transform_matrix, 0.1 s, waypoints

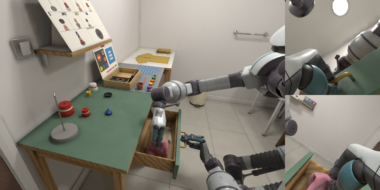R 646 145 790, -2 33 -95, -1 95 33, 0, tips 21 45 154, 29 65 155, 6 61 155. L 507 10 719, 98 1 18, 18 -1 -98, 0, tips 21 -51 153, 28 -63 154, 6 -59 153. Base. Camera 611 691 1359, 19 -85 -49, -97 -24 3
right matrix: -1.000 -0.008 -0.015 0.646 -0.012 0.946 0.325 0.145 0.012 0.325 -0.946 0.790; gripper: 0.000; thumb: 0.021 0.045 0.154; index: 0.029 0.065 0.155; middle: 0.006 0.061 0.155
left matrix: 0.008 0.178 0.984 0.507 -1.000 -0.009 0.009 0.010 0.011 -0.984 0.178 0.719; gripper: 0.000; thumb: 0.021 -0.051 0.153; index: 0.028 -0.063 0.154; middle: 0.006 -0.059 0.153
base: 0.000 0.000 0.000

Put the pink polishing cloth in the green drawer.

right matrix: -1.000 -0.010 -0.009 0.646 -0.013 0.946 0.323 0.102 0.005 0.323 -0.946 0.746; thumb: 0.022 0.059 0.149; index: 0.029 0.056 0.151; middle: 0.007 0.057 0.152
left matrix: 0.002 0.175 0.985 0.502 -1.000 -0.009 0.004 0.010 0.010 -0.985 0.175 0.717; thumb: 0.026 -0.072 0.145; index: 0.029 -0.042 0.144; middle: 0.006 -0.054 0.150
